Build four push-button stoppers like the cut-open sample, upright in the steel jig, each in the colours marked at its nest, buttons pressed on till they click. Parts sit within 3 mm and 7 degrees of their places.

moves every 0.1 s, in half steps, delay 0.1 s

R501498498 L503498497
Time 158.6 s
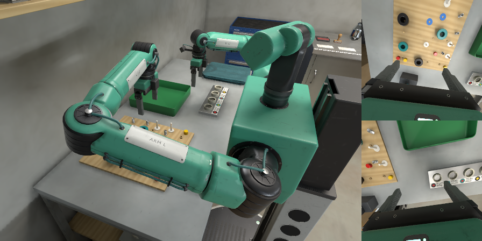C537 R523637514499600500534500594110e609601544 L470628436501600499534500594110e451584346

L496498489
L487498476
L473498451
L460498427
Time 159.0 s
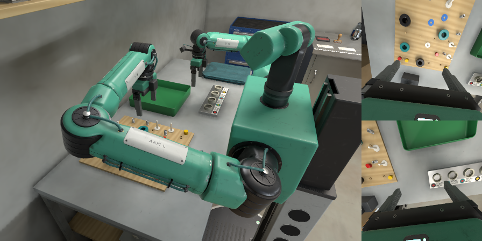C537 R523637514499600500534500594110e609601544 L467628431501600499534500594110e450585341

L451498409
L445498404
L445498404e500514403
L445498404e506510406
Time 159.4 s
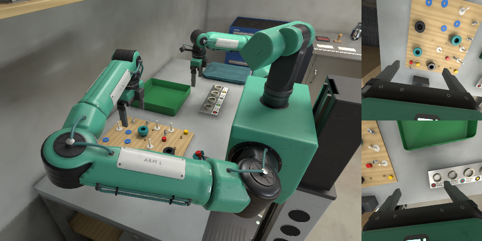C537 R522637514499600500534500594110e609601544 L456628412501600500534500594110e448588321

L446498402e510512407
L446498402
R501498496 L446500405
L445500404500500503500
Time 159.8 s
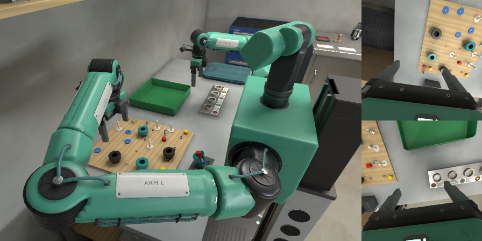C537 R523637514499600500535500594110e609602544 L444628392501600500535500594110e451591302

L446498402
L446498402e526514428
L445498404e528512432
L445498404e529512438
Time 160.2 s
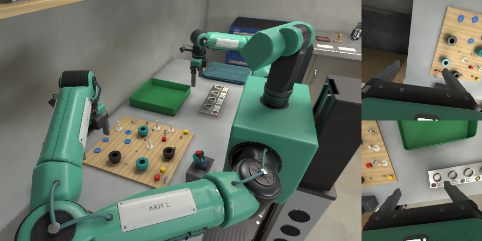C537 R523637513499600500534500594110e609602544 L432628372500600500535500594110e457595285

L448498407e528514445
L448500409e528516448
L460498427e521512463
L473498451e512506479
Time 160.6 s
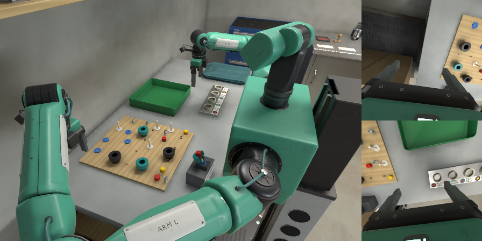C537 R522637513499600500535500594110e609601544 L421628353500600500535499594110e463598274

L487498476
L495498491
hold
hold
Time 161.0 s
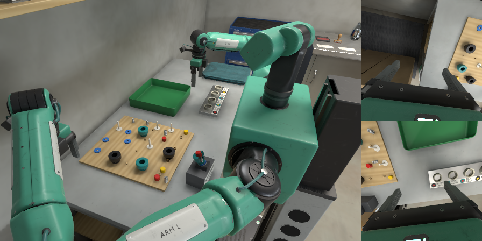C537 R522637513499600500534500594110e609601544 L420628351500600500535500594110e464598273

hold
hold
hold
L504498498
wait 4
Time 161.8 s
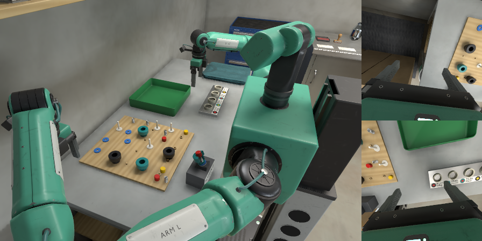C537 R522637513499600500534500594110e609601544 L420628351500600500535500594110e464598273

R499496502
R491494505503504500500
R478492508506508500500
R463490510507510498500
R450488513507512498500e445466503
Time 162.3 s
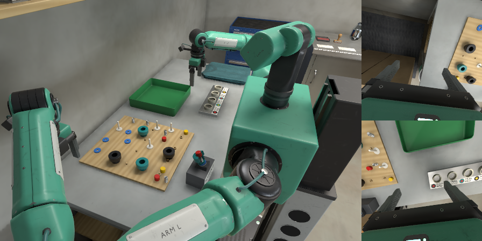C537 R519636515500600503538498593110e604597544 L420628351500600500535500594110e464598273

R437488513508514499500e435466503
R424490509510514501500e419466500
R409492502510516501500e405462495
R396498493509516502500e390470491
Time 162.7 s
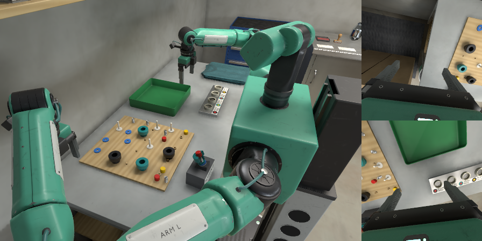C537 R504634517501600509547492588110e588590544 L420628351500600500535500594110e464598273

R385506482507516504500e384476486
R381514468506516505500e375486478
R377524454505514507500e367502472
R377534441502514504500e366518466
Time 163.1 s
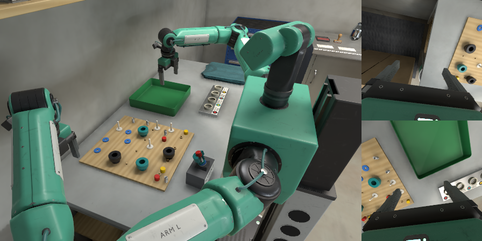C537 R480636512501599513557489581110e562587540 L420628351500600500535500594110e464598273

R379544430499514504500e367530459
R388550419495512506500e377538454 L503498500
R399556412493512505500e389548451
R413558411492510504500e398554448
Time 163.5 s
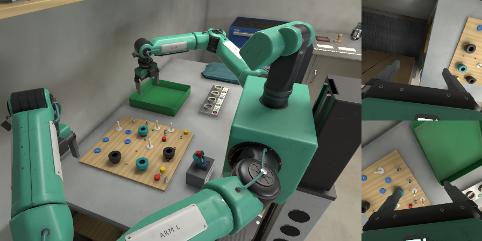C537 R455646497500599511565492575110e536594530 L420628351500600500535500594110e464598273

R426558411492510504500e409556447
R437554416490510502500e425554450
R451548425490508502500e441544455
R465538439492506501500e457538464
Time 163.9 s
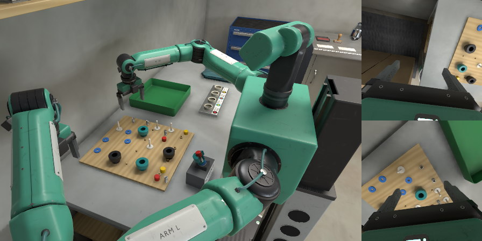C537 R438659477500600503571498570110e520604520 L420628351500600500535500594110e464598273

R478528455494506500500e471532473
R489518473e481520482
R496506489499502502500e489512491
R500498497499500502500e495506496
